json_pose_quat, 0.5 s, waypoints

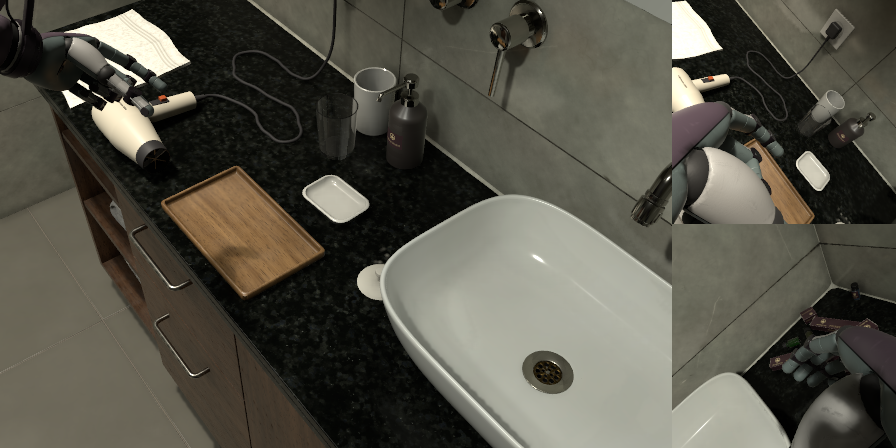R 596 -256 260, 56 63 -53, 60 -76 -27, 114, tips 15 -24 137, 21 109 141, 4 109 141, -13 110 136, -28 111 118. L 458 467 307, 58 -62 -52, -49 -78 38, 72, tips 15 19 138, 15 -101 141, 7 -35 80, -9 -32 71, -22 -32 63. Camera 165 -302 894, 42 55 -72, 80 -60 0
{"right": {"position": [0.596, -0.256, 0.260], "rotation": [0.266, -0.845, -0.227, -0.404], "gripper": 0.114, "thumb": [0.015, -0.024, 0.137], "index": [0.021, 0.109, 0.141], "middle": [0.004, 0.109, 0.141], "ring": [-0.013, 0.110, 0.136], "little": [-0.028, 0.111, 0.118]}, "left": {"position": [0.458, 0.467, 0.307], "rotation": [0.290, 0.859, -0.156, 0.392], "gripper": 0.072, "thumb": [0.015, 0.019, 0.138], "index": [0.015, -0.101, 0.141], "middle": [0.007, -0.035, 0.080], "ring": [-0.009, -0.032, 0.071], "little": [-0.022, -0.032, 0.063]}}

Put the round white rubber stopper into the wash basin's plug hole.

{"left": {"position": [0.512, 0.414, 0.244], "rotation": [0.236, 0.865, -0.241, 0.371], "gripper": 0.048, "thumb": [0.015, 0.004, 0.140], "index": [0.015, -0.078, 0.141], "middle": [0.007, -0.035, 0.081]}}
